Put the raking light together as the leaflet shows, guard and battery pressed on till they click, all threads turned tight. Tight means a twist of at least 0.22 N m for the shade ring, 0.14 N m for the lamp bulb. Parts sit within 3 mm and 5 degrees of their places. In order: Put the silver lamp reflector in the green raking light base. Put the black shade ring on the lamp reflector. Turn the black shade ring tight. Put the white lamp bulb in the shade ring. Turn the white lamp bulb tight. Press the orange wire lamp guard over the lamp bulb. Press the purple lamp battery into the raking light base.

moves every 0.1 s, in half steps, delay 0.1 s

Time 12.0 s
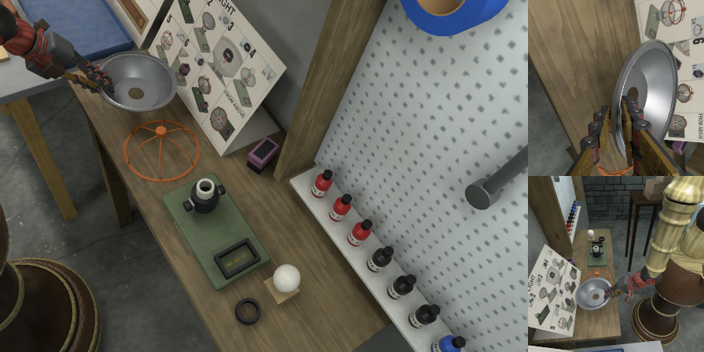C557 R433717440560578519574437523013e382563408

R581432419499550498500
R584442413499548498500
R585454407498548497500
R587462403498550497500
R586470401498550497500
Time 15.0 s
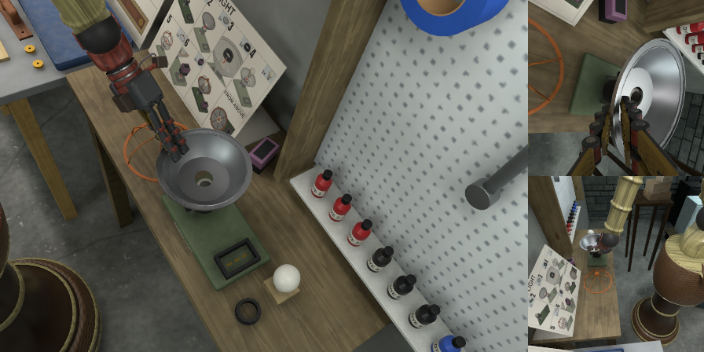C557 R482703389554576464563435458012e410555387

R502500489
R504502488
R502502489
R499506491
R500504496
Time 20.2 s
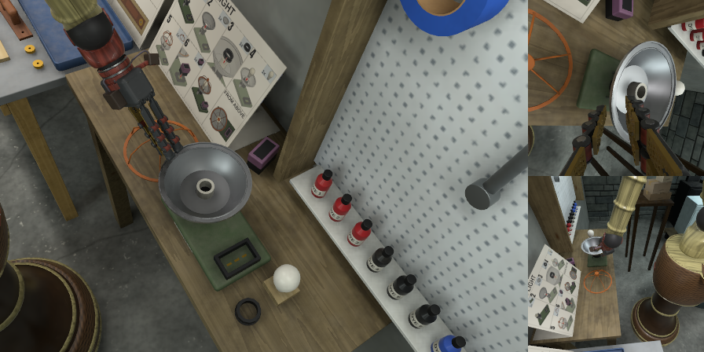C557 R476701389552577464564436456028e407553387

R535446425532558484500
R552460404539570480540
R568478395542578480500
R572492394543582482500
R573502396543584482500
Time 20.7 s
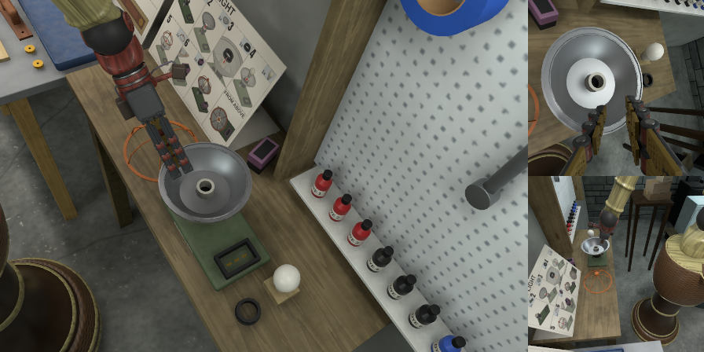C557 R487691371544581462522449417028e408546371

R573510396541586483500
R569518396541586486500
R567526397540586488500
R563540402540586491500
R559554407539588494500
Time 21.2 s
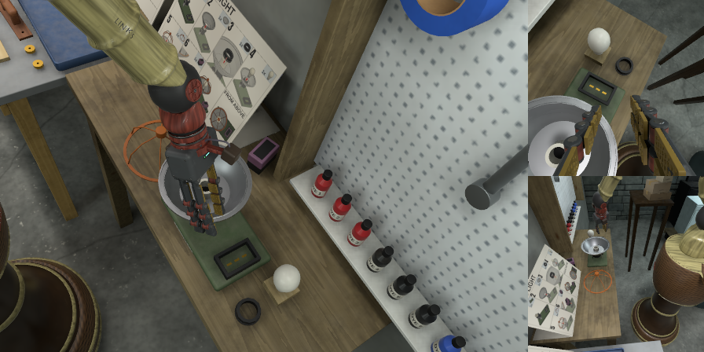C557 R506695344526591468449485415047e422551354

R554570418537588498500
R552576426536588501500
R545580437533584503500
R544576446529580505500
R537568457526566507500
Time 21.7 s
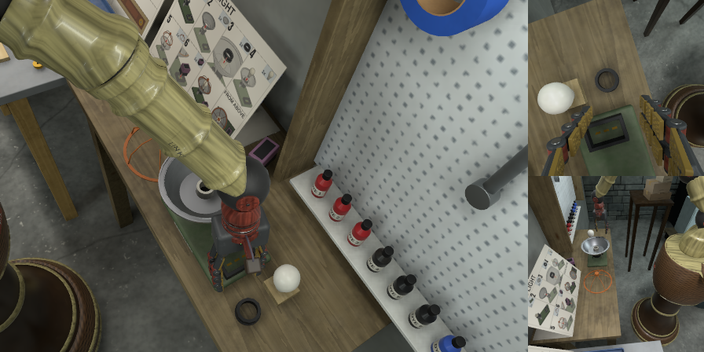C557 R521713324507599486403504475068e442569337

R532556468520552506500
R520542480511530502500
R510528489503512501500
R503512498500502500500
R500504500
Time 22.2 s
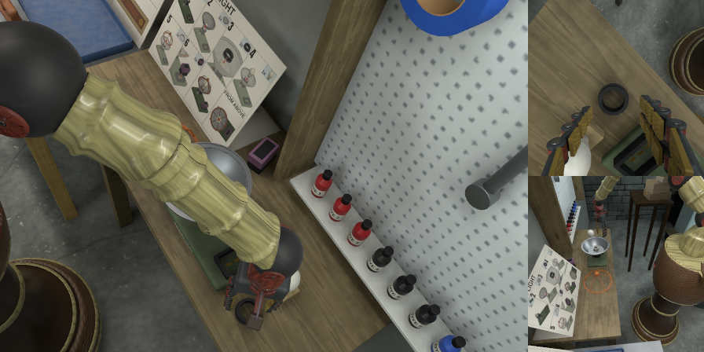C557 R528727316499600500401499515068e452587327

R500500500501500497500
hold
hold
hold
R497496502
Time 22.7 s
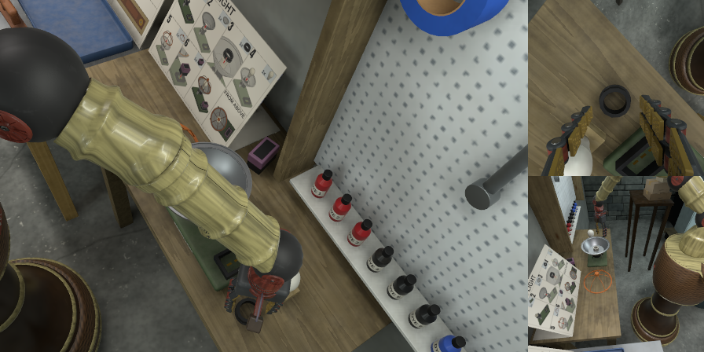C557 R529729315500600501401500515068e452588326

hold
R496496505
R494496506
R494496506
hold
hold
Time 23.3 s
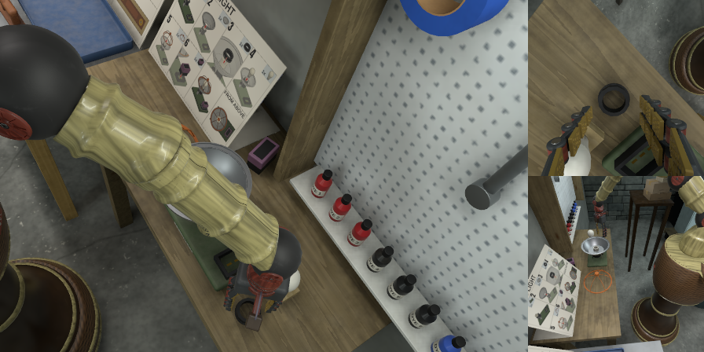C557 R528729316500600500401500515068e452588326

hold
R501510497498504501500
R502524496497506499500
R501538497
R499538498
R496532500
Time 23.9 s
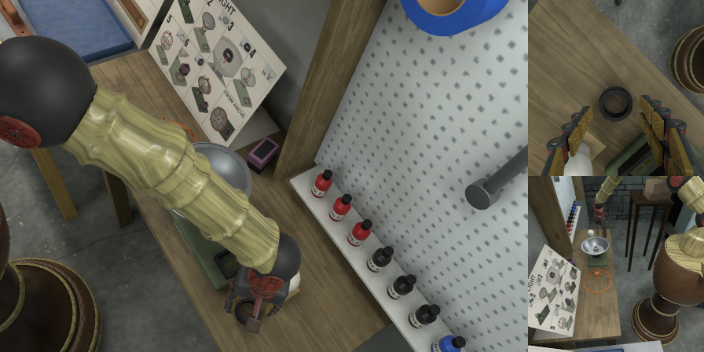C557 R529733315500600499402500518068e454592326

R498520501
R497508502
hold
hold
R496496500500500500476
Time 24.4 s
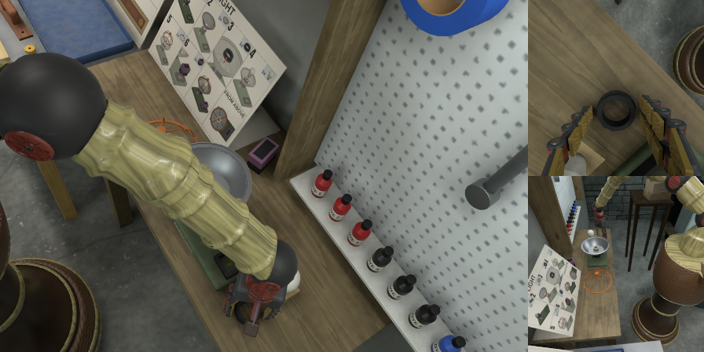C557 R529739315500600499402500518068e455595326

hold
hold
hold
hold
hold
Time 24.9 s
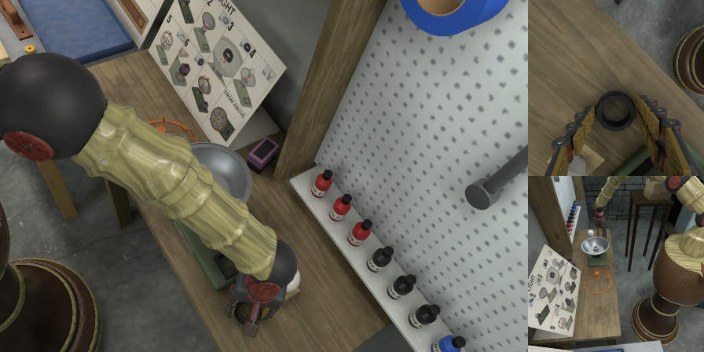C557 R529739315500600499402500518057e455595326

hold
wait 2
R498496501500500500490
hold
hold
R497496502
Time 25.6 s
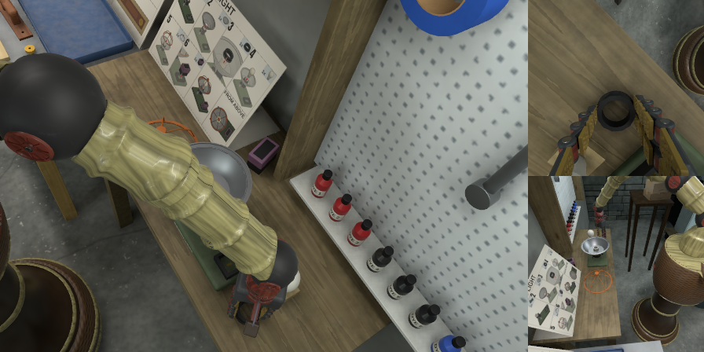C557 R529739315499600500402500518051e455596326

hold
hold
hold
R497480502
R497462502
R498448501
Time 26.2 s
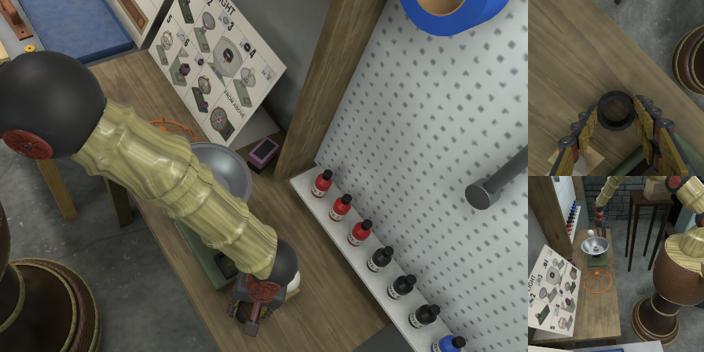C557 R529737315500600500402500518051e455595326

R497448502
R494448509500494500500
R490448521500484500500
R483436537500464500500
R474422552501444502500
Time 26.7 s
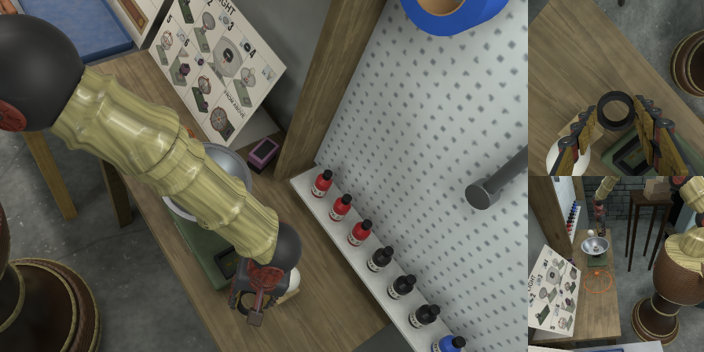C557 R528725318500600499401500510051e451585327

R467408567501428502500
R462402577501418502500
R460404585501414502500
R457414592501414502500
R451436601501414502500
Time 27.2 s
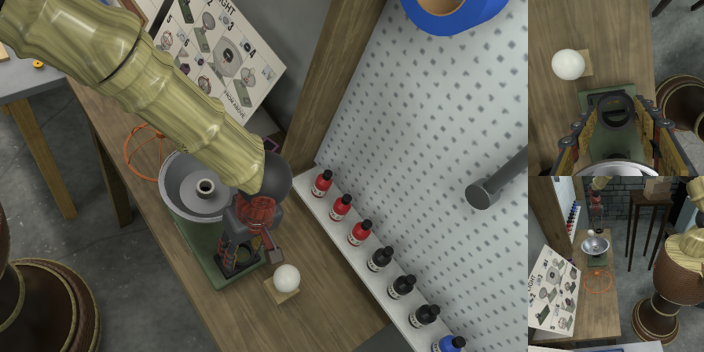C557 R519702336500600499416500446051e440567337

R446456608501414502500
R446484611501416502500
R449504609501420502500
R452520595502428503500
R461522580501440502500
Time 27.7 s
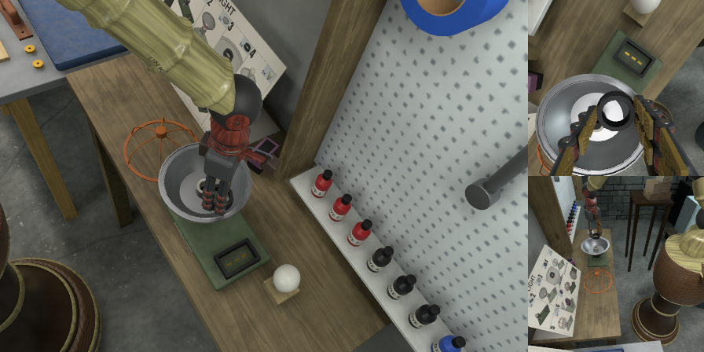C557 R506697363500600499475499403051e430557351

R470520557503460501500
R477520538503476501500
R486520519
R493520504
R499514498
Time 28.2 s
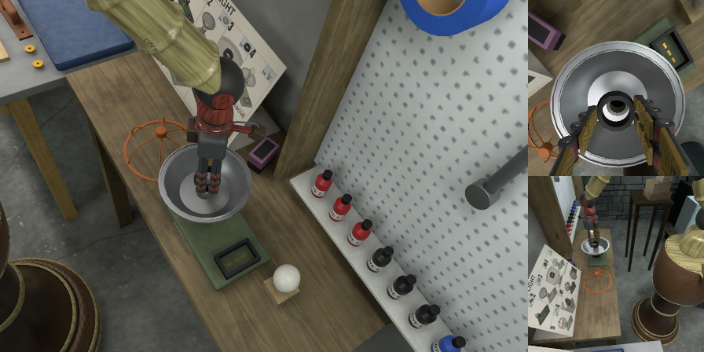C557 R501703375499600499501499400051e429558359

R501506497
R498500497
hold
hold
R499496498
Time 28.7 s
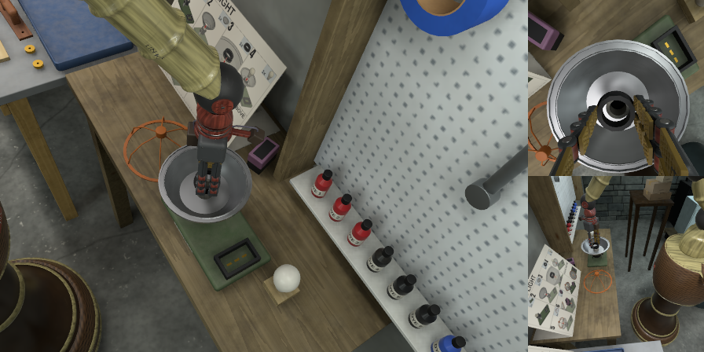C557 R501705375500600500501500400051e431559359

hold
hold
R500498496
R500498493
hold
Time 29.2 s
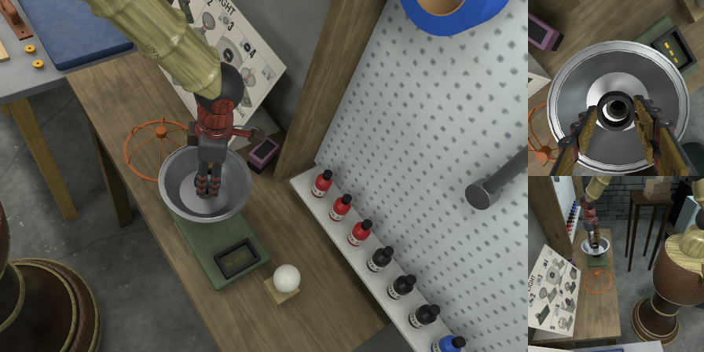C557 R501705375500600500501500400051e431559359

hold
hold
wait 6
R496500498
R493502497
R492506495
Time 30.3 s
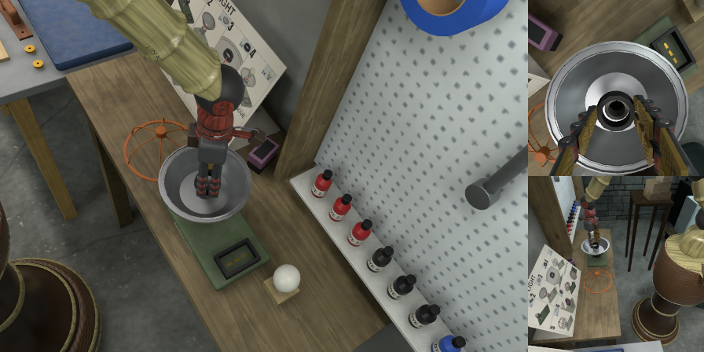C557 R501705375500600500501500400051e431559359

R493506497
R495506496
R498504497
R498502497
R499502498
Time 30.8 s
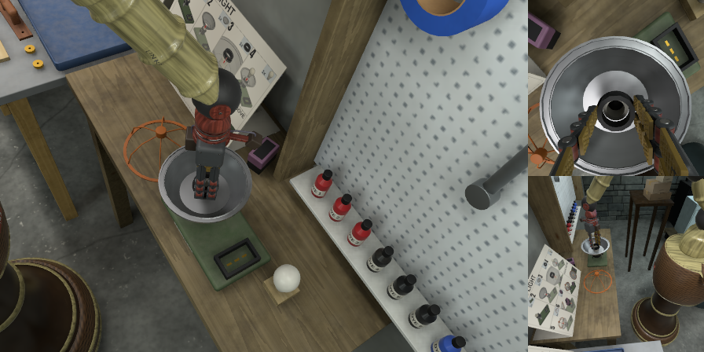C557 R500708374500600500501500400051e432560359

R497504499
R497506499
R498508497
R498508497
R498508497
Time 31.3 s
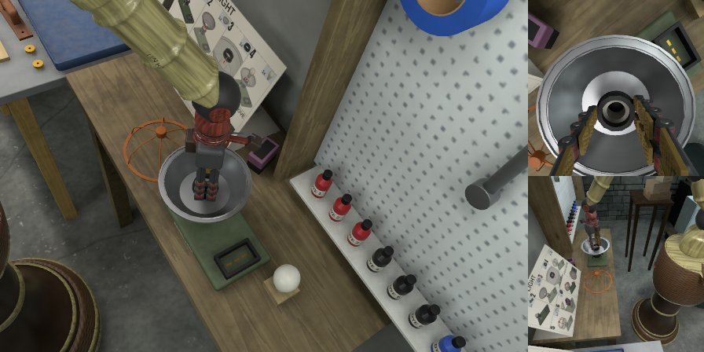C557 R500710374499600500501500400051e432561359

R499506498
R499506498
R499504498
hold
R498496497
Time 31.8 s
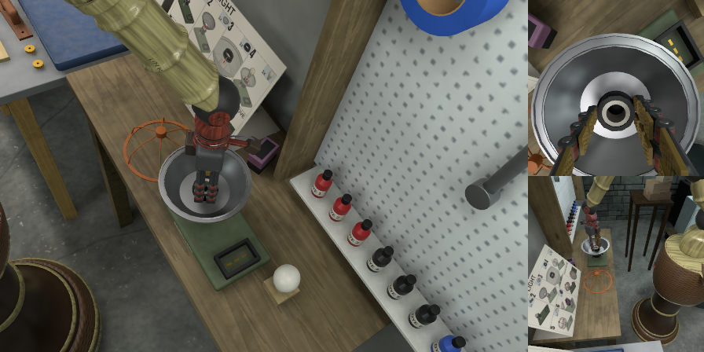C557 R500712374500600500501500400051e434563359

hold
hold
hold
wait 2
R498496497500536500500
R498496497499574498500
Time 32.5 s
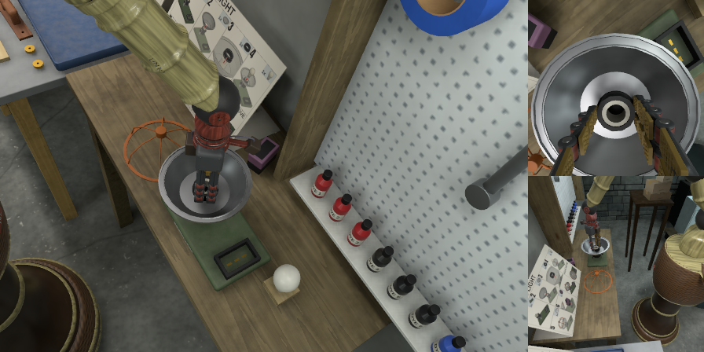C557 R500712374500600500501500400051e434563359

R498496497499602498500
R498496497499614498500
R498496497499620498500
R498496497497622499500
R497496495497622499500
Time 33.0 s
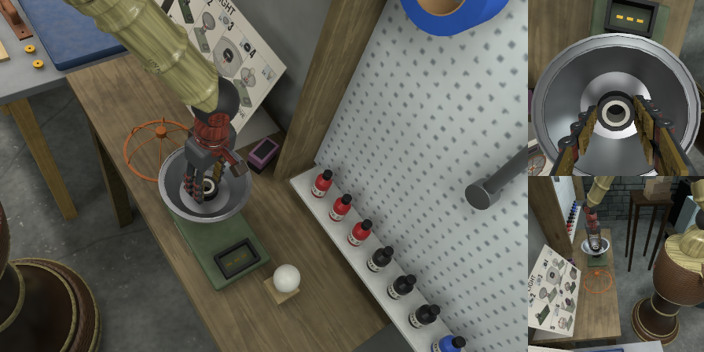C557 R500712374500600500425500434051e433563359

R497498495497622499500
R497498495497622499500
R497498495497622499500
R497498495497622499500
R495498496497622499500
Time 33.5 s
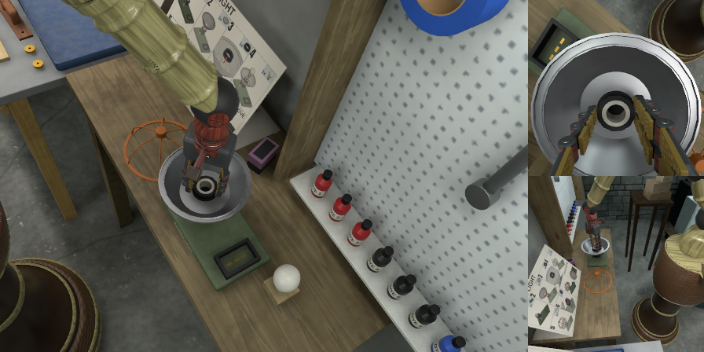C557 R500712374500600500407500536051e433563359

R495498496497622499500
R495498496497622499500
R495498496497622499500
R496498498497622499500
R496498498496622500500
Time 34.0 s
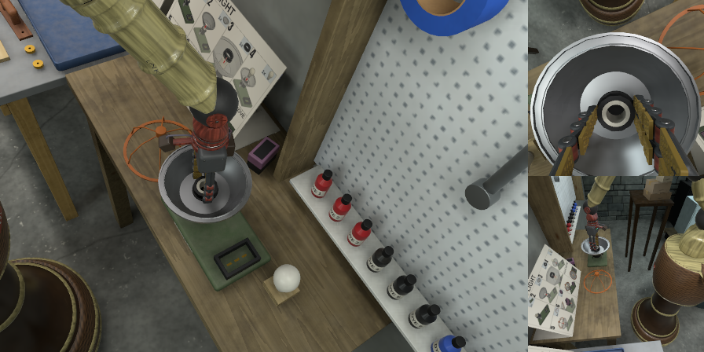C557 R500712374500600501488499599051e433563359

R496498498497622502500
R496498498497622502500
R496498498497622502500
R496498498497622502500
R496498498497622502500
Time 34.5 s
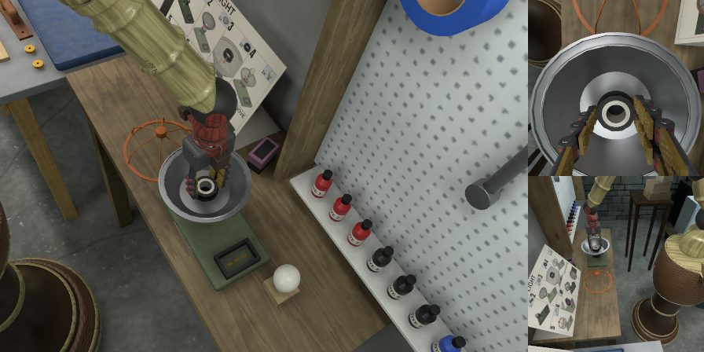C557 R500712375501600501582499557051e432563359

R496498498497622502500
R498498497499622503500
R498498497499622503500
R498498497499620503500
R498498497501610502500
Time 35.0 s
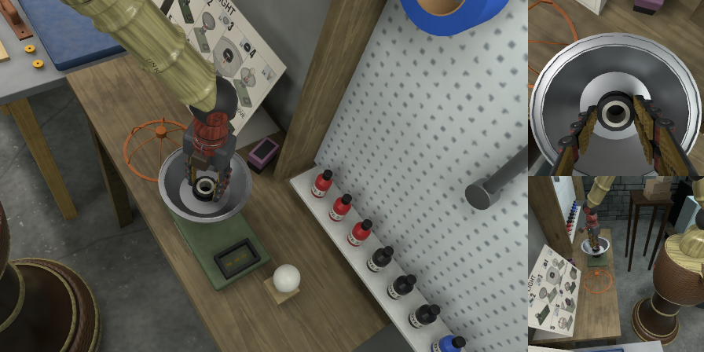C557 R500712375501600500589499454051e433563359

R498498497500594500500
R498498497500558500500
hold
hold
hold
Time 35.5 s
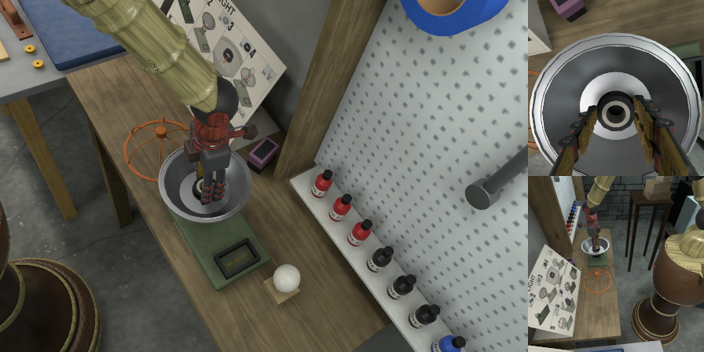C557 R500712374500600500542500409051e433564359

R496498498501500502510
R496498498501500502509
hold
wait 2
R499496498500500500500
hold
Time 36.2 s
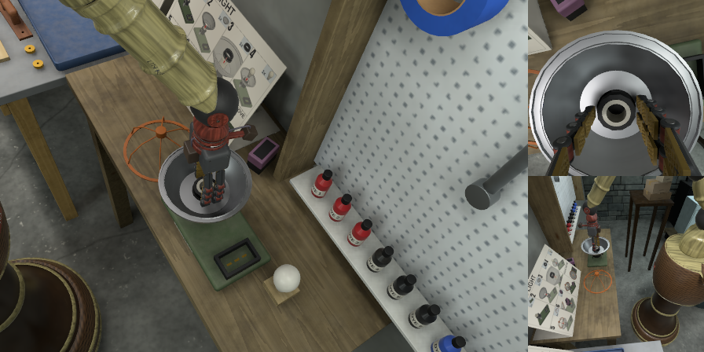C557 R500713374500600500542500409060e433564359

hold
R499496498500482500500
R499496498500448500500
R499496498500416500500
R498496497503398501500
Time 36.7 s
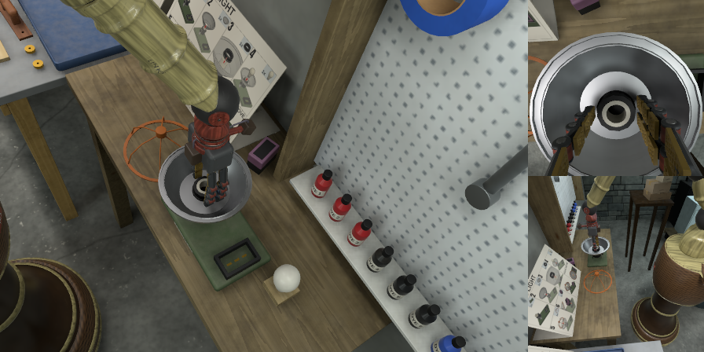C557 R500712375500600499562500421060e433564359

R496496498503388501500
R498496497503386501500
R498498497500384500500
R498498497500384500500
R496498498500384500500
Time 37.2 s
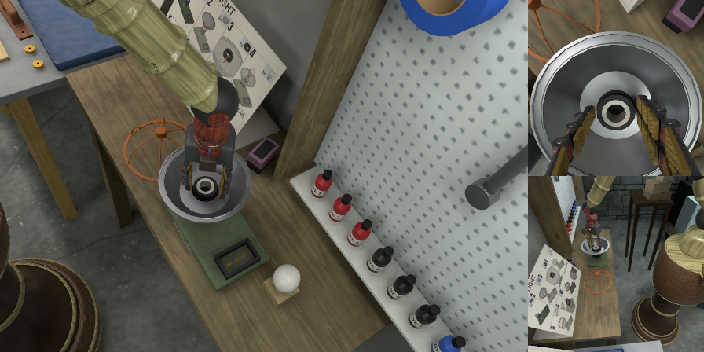C557 R500713374500600499600500509060e433564359

R499496498501386502500
R498496497501386502500
R498496497503386501500
R498498497502384499500
R498496497502384499500
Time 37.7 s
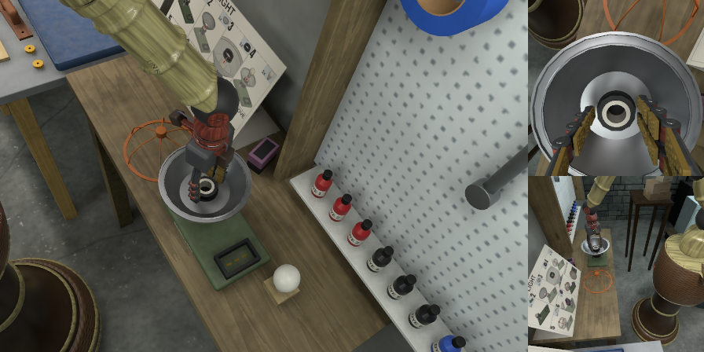C557 R500712374500600500544500590060e432564359

R498496497500384500500
R499496498500386500500
R499498498500386500500
R499498498500386500500
R499496498500384500500
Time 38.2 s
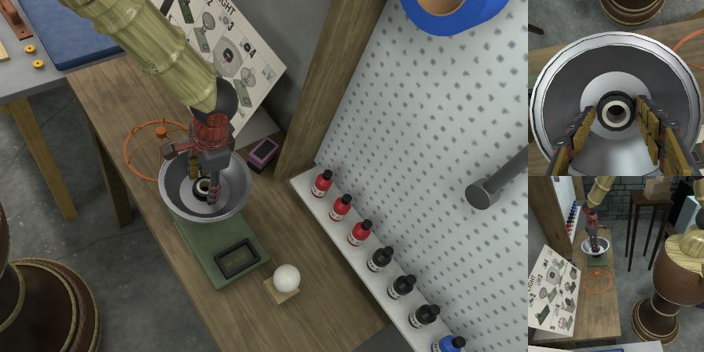C557 R500713374500600500446500584060e432564359

R499496498500384500500
R498496497501384502500
R498496497501386502500
R499496498502392499500
R499496498502402499500
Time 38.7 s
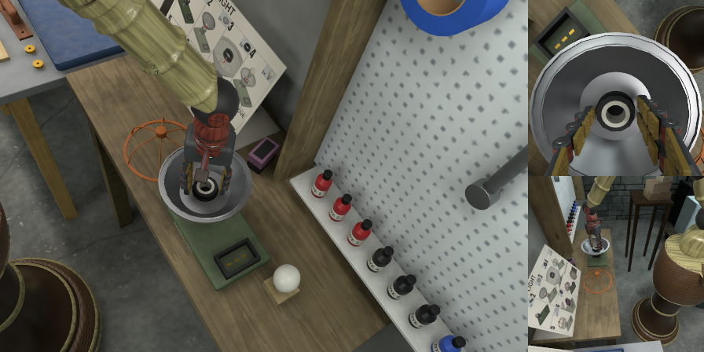C557 R500712374500600500400500498060e432564359

R497496499500428500484
R499496498500464500500
R499498498
hold
hold
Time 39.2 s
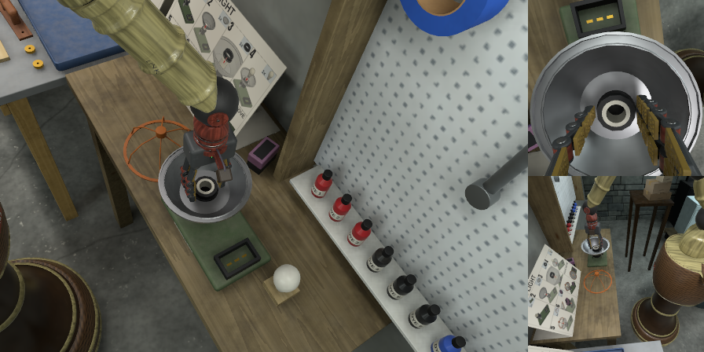C557 R500712374500600500409500458058e432564359

hold
hold
hold
R498496497500518500500
R498496497500552500490
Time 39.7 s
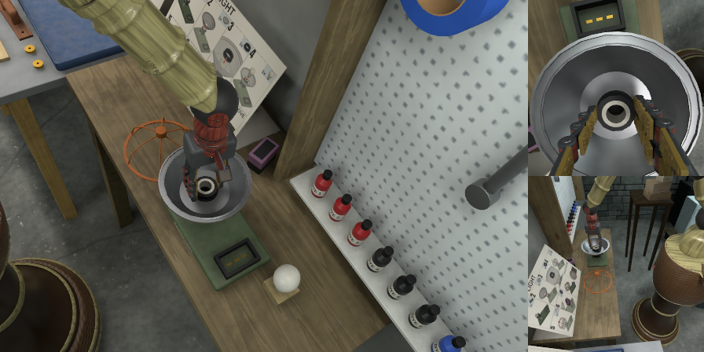C557 R500713374500600500409500458051e432564359

R498496497500582500500
R499496498500602500500
R499496498500612500500
R499496498499616498500
R499496498499616498500
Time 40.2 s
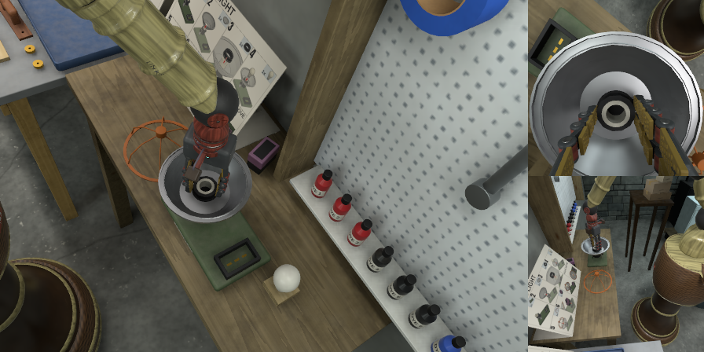C557 R500713374500600500407500537051e432564359

R499496498499614498500
R499496498499614498500
R499496498499614498500
R498496497497616499500
R498496497498616501500
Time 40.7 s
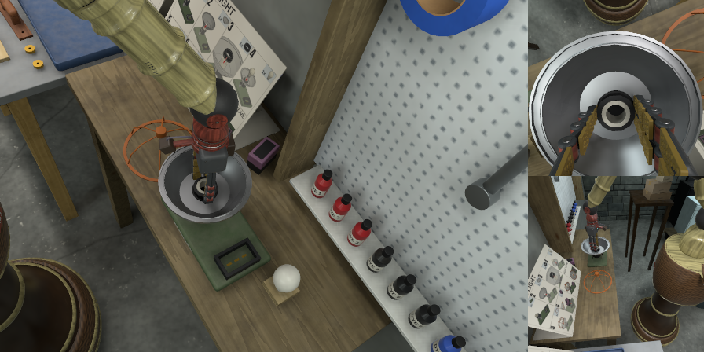C557 R500713374500600501483500599051e432564359

R498496497498616501500
R498496497498614501500
R498498497498614501500
R498498497498616501500
R498498497498616501500
